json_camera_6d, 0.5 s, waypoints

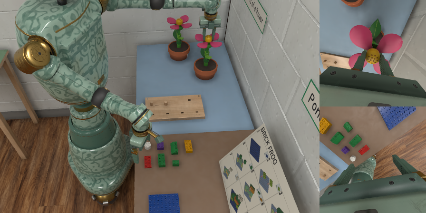R -72 174 1177, -1 67 74, -36 69 -63, 110. L 274 -388 1611, 4 70 72, 100 -6 1, 38. Base. Camera 1896, -3 -69 -72
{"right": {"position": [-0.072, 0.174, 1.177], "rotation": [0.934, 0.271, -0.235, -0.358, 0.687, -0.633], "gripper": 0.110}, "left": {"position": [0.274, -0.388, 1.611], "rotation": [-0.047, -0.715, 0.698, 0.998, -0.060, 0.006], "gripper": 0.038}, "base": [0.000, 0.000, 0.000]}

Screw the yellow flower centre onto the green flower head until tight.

{"right": {"position": [-0.071, 0.174, 1.177], "rotation": [0.934, 0.271, -0.234, -0.358, 0.686, -0.633], "gripper": 0.110}, "left": {"position": [0.275, -0.386, 1.612], "rotation": [0.868, -0.373, 0.328, 0.496, 0.612, -0.616], "gripper": 0.028}, "base": [0.000, 0.000, 0.000]}
